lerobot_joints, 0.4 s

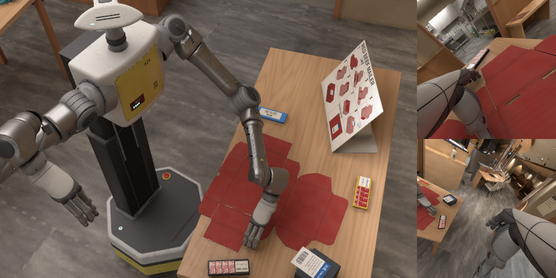R joints -16 89 71 125 103 -104 32, 363 -519 588, 0 0 -100, 100 0 0, 104, tips 9 -10 133, 25 112 135, 7 113 135, -11 113 131. L joints 48 15 -56 67 72 -54 -42, 646 -46 -5, 1 -1 -100, -9 100 -1, 104, tips 6 40 114, 24 -141 113, 6 -142 113, -11 -143 108. Torso joints 823. Base. Camera 1035 -786 1592, -39 49 -78, 82 57 -5
{"right_j1.pos": -15.9, "right_j2.pos": 88.6, "right_j3.pos": 70.5, "right_j4.pos": 125.0, "right_j5.pos": 102.9, "right_j6.pos": -103.7, "right_j7.pos": 32.5, "right_grip.pos": 100, "right_thumb_x.pos": 8.8, "right_thumb_y.pos": -10.0, "right_thumb_z.pos": 133.1, "right_index_x.pos": 24.9, "right_index_y.pos": 112.3, "right_index_z.pos": 134.9, "right_middle_x.pos": 6.5, "right_middle_y.pos": 112.7, "right_middle_z.pos": 135.3, "right_ring_x.pos": -11.4, "right_ring_y.pos": 113.1, "right_ring_z.pos": 131.3, "left_j1.pos": 48.2, "left_j2.pos": 15.1, "left_j3.pos": -55.6, "left_j4.pos": 67.0, "left_j5.pos": 71.8, "left_j6.pos": -54.2, "left_j7.pos": -41.8, "left_grip.pos": 100, "left_thumb_x.pos": 5.7, "left_thumb_y.pos": 39.6, "left_thumb_z.pos": 114.3, "left_index_x.pos": 24.5, "left_index_y.pos": -140.6, "left_index_z.pos": 113.2, "left_middle_x.pos": 6.4, "left_middle_y.pos": -142.0, "left_middle_z.pos": 112.6, "left_ring_x.pos": -11.5, "left_ring_y.pos": -143.2, "left_ring_z.pos": 108.3, "t1.pos": 822.8, "forward.pos": 0.0, "left.pos": 0.0, "turn_left.pos": 0.0}

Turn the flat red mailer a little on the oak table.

{"right_j1.pos": -15.9, "right_j2.pos": 88.9, "right_j3.pos": 70.3, "right_j4.pos": 124.8, "right_j5.pos": 102.8, "right_j6.pos": -103.4, "right_j7.pos": 32.5, "right_grip.pos": 100, "right_thumb_x.pos": 8.8, "right_thumb_y.pos": -9.9, "right_thumb_z.pos": 133.1, "right_index_x.pos": 24.9, "right_index_y.pos": 112.2, "right_index_z.pos": 134.9, "right_middle_x.pos": 6.5, "right_middle_y.pos": 112.7, "right_middle_z.pos": 135.4, "right_ring_x.pos": -11.4, "right_ring_y.pos": 113.1, "right_ring_z.pos": 131.4, "left_j1.pos": 48.7, "left_j2.pos": 14.2, "left_j3.pos": -55.7, "left_j4.pos": 63.9, "left_j5.pos": 74.6, "left_j6.pos": -55.2, "left_j7.pos": -46.4, "left_grip.pos": 100, "left_thumb_x.pos": 5.4, "left_thumb_y.pos": 39.3, "left_thumb_z.pos": 114.8, "left_index_x.pos": 24.9, "left_index_y.pos": -141.8, "left_index_z.pos": 112.0, "left_middle_x.pos": 6.4, "left_middle_y.pos": -142.4, "left_middle_z.pos": 112.2, "left_ring_x.pos": -11.5, "left_ring_y.pos": -143.2, "left_ring_z.pos": 108.2, "t1.pos": 822.3, "forward.pos": 0.0, "left.pos": 0.0, "turn_left.pos": 0.0}
